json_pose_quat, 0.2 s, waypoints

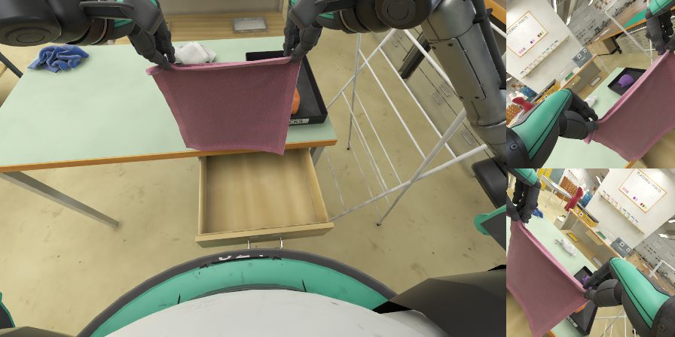R 459 -118 1137, 28 9 -95, 91 29 30, 0, tips 13 40 125, 22 52 126, 1 52 126, -13 47 122, -27 49 109. L 460 112 1138, 28 -9 -96, -92 27 -30, 0, tips 15 -38 125, 21 -53 126, 3 -48 126, -13 -47 122, -28 -48 109. Base. Head -6 57. Camera 89 -6 1367, 50 -5 -87, -10 -99 1
{"right": {"position": [0.459, -0.118, 1.137], "rotation": [0.088, 0.581, 0.800, 0.123], "gripper": 0.000, "thumb": [0.013, 0.040, 0.125], "index": [0.022, 0.052, 0.126], "middle": [0.001, 0.052, 0.126], "ring": [-0.013, 0.047, 0.122], "little": [-0.027, 0.049, 0.109]}, "left": {"position": [0.460, 0.112, 1.138], "rotation": [0.088, -0.592, 0.792, -0.121], "gripper": 0.000, "thumb": [0.015, -0.038, 0.125], "index": [0.021, -0.053, 0.126], "middle": [0.003, -0.048, 0.126], "ring": [-0.013, -0.047, 0.122], "little": [-0.028, -0.048, 0.109]}, "base": [0.000, 0.000, 0.000], "head": [-0.101, 1.001]}

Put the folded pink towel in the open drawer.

{"right": {"position": [0.445, -0.139, 1.122], "rotation": [0.064, 0.578, 0.809, 0.089], "thumb": [0.021, 0.082, 0.101], "index": [0.018, 0.027, 0.114], "middle": [0.004, 0.040, 0.119]}, "left": {"position": [0.447, 0.092, 1.122], "rotation": [0.065, -0.595, 0.796, -0.088], "thumb": [0.021, -0.080, 0.102], "index": [0.019, -0.029, 0.114], "middle": [0.006, -0.036, 0.119], "ring": [-0.013, -0.048, 0.122]}}
